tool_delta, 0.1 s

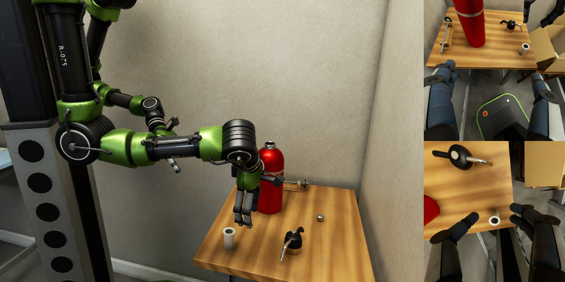R 81 422 623, 0 100 1, -44 1 -90, 54, tips 0 -36 145, 12 35 146, -12 35 146. L -95 366 864, 70 64 -31, -40 0 -91, 126, tips 0 75 145, 12 -74 147, -12 -74 147. Base. Camera 1333, -1 33 94, 100 4 0

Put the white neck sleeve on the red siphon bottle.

R503549500499500507501t500500500i500500500m500500500 L500500500t500500500i500500500m500500500 B505511521
